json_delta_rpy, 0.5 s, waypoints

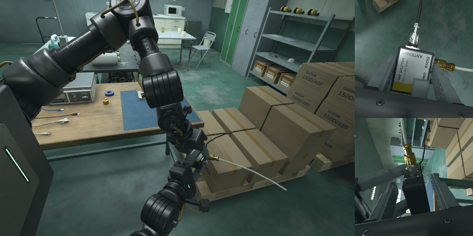R 548 134 142, 76 65 -2, 21 -27 -94, 54. L 556 160 152, 51 1 -86, 58 -74 34, 56. Camera 335 -206 587, 29 77 -58, 95 -30 8

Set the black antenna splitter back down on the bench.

{"right": {"position": {"x": -43.1, "y": -72.3, "z": 0.9}}, "left": {"position": {"x": 3.3, "y": 67.1, "z": 8.5}, "rotation": {"roll": 2.0, "pitch": 0.3, "yaw": -3.3}, "grip": 0.42}}
